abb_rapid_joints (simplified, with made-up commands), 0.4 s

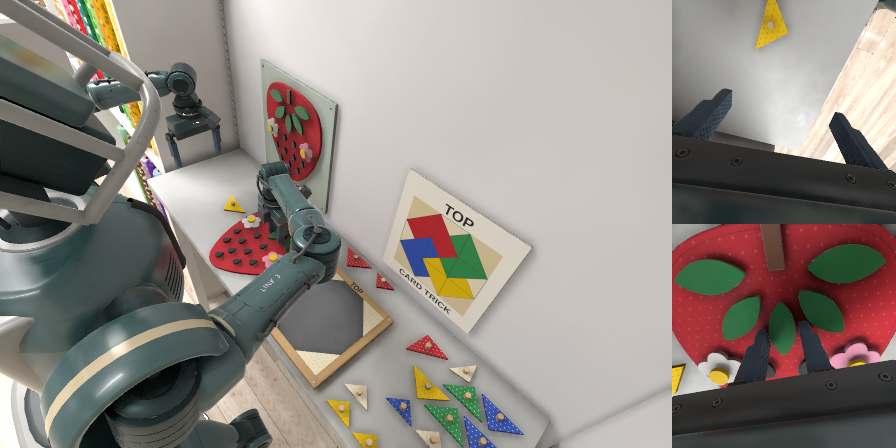R joints 80 -13 -96 60 -96 81 -103, 447 140 24, 0 1 -100, -5 -100 -1, 33. L joints 65 82 -53 114 91 -102 -54, 371 404 172, 0 1 -100, -100 -9 0, 110. Torso joints 376. Base. Camera 79 -434 742, 52 49 -70, 75 -66 9
T_ROB_R: MoveAbsJ [79.9,-12.8,-95.9,59.7,-96.5,81.2,-103.4], v10, fine, tool0;
T_ROB_R: g_MoveTo 33.5;
T_ROB_L: MoveAbsJ [64.9,82.2,-53.5,113.6,91.3,-102.1,-54.5], v10, fine, tool0;
T_ROB_L: g_MoveTo 110.0;
Set_torso [376.1];
Set_base [0.0,0.0,0.0];

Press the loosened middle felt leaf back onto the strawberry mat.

T_ROB_R: MoveAbsJ [83.0,-11.5,-94.0,63.4,-94.8,83.9,-101.6], v80, fine, tool0;
T_ROB_R: g_MoveTo 73.5;
Set_base [-0.1,0.0,0.0];
